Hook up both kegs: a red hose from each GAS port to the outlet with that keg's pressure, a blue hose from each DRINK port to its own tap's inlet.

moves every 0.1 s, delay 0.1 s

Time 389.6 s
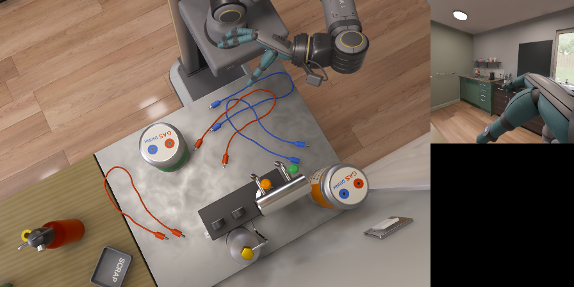C580 R509661319424556467440460569080t513490603i518589604m503590605e557677390

Re523537481
Re520539478
Re516538475
Re512538473
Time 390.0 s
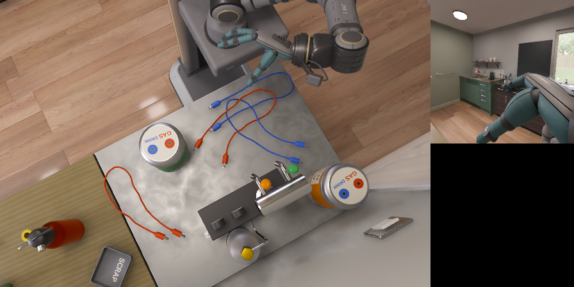C580 R509661319424556467440460570080t513490603i518589604m503590605e564688385

R498501500500498499500t500505501i500495501m500494500e508527483
R496504501499494498500t500511501i500489501m500489500
R493507502498489495500t500511501i500488501m500488500
R490511503497484493500t500512500i500489500m500488500
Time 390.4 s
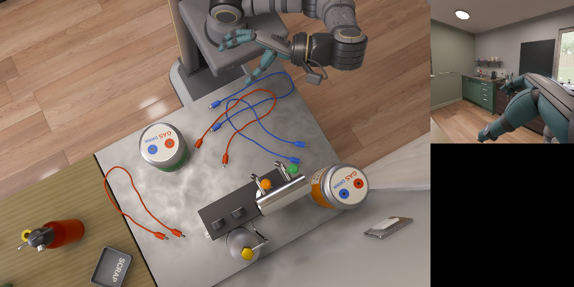C580 R508662319426557464437461567072t513497605i518581606m503582605e567698379

R489513503497480491500t500511500i500489500m500488500
R487515503496479491500t500512500i500489500m500488500
R487516503496478490500t500512500i500489500m500488500
R486517502496479490500t500506500i500498500m500499500
